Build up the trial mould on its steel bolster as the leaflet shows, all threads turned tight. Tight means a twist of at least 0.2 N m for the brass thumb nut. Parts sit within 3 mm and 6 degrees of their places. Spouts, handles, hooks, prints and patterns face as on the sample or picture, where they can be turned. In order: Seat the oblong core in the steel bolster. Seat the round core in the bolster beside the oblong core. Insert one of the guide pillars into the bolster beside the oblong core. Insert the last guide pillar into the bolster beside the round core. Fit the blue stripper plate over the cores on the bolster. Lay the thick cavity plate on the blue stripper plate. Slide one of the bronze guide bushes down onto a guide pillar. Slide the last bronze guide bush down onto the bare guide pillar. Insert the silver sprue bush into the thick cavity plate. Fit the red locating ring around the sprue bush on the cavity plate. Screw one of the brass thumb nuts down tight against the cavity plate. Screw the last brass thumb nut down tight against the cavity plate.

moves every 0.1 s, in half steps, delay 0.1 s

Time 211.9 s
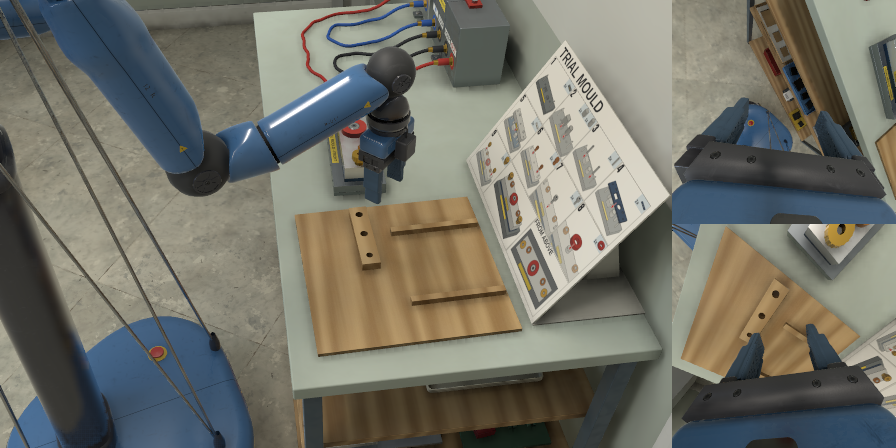C544 R520716495500600500558500582060e449677465 L407714569542587526582476448094e315643516

done
